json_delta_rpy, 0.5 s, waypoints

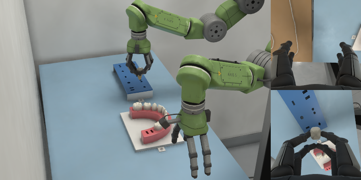R 487 -181 952, 0 -1 -100, -96 29 0, 24, tips 18 -20 146, 18 20 147, -18 7 142, -18 -6 142. L 426 397 988, 0 0 -100, 14 -99 0, 126, tips 18 74 147, 18 -74 147, -18 -74 147, -18 74 147. Base. Camera 666 1193 1677, -10 -86 -51, -99 13 -2

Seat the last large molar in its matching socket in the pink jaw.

{"right": {"position": {"x": 15.5, "y": 187.1, "z": 0.1}, "rotation": {"roll": 0.6, "pitch": 0.1, "yaw": -33.2}, "grip": 0.07, "thumb": {"thumb_x": 0.0, "thumb_y": 13.4, "thumb_z": -4.8}, "index": {"index_x": 0.0, "index_y": -19.0, "index_z": -6.6}, "middle": {"middle_x": 0.0, "middle_y": -4.6, "middle_z": -1.7}, "ring": {"ring_x": 0.0, "ring_y": 4.4, "ring_z": -1.6}}, "left": {"position": {"x": -0.2, "y": 0.4, "z": -0.1}, "rotation": {"roll": -0.1, "pitch": 0.0, "yaw": 0.0}}}
